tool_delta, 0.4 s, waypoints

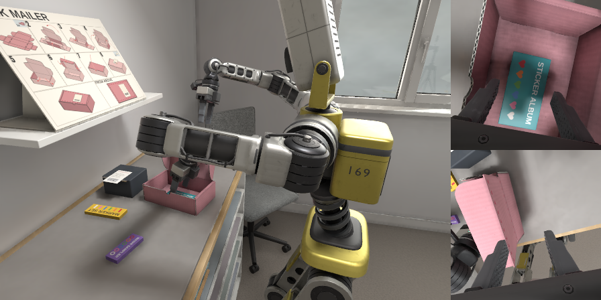R -77 281 1025, -14 94 -31, 40 34 85, 49. L -159 484 848, -31 94 15, 44 0 90, 69. Base. Camera 543, 0 37 93, 100 -1 0

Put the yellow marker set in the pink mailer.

R500500500 L555455456502500495500 B500500500
